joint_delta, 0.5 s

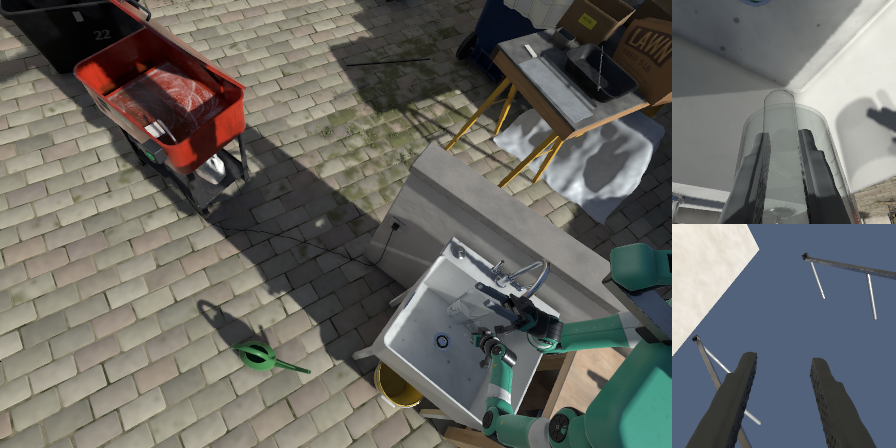R joints -53 17 134 -24 -39 44, 333 147 955, 73 56 40, -69 55 48, 44. L joints -64 -6 83 -19 -50 36, 201 -78 352, 42 -31 -85, 59 80 0, 22. Torso joints 504. Base. Camera 446 638 1730, 27 -36 -90, -60 -79 13

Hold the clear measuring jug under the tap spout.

R500501500499499500500 L500499502498502501479 B467552460
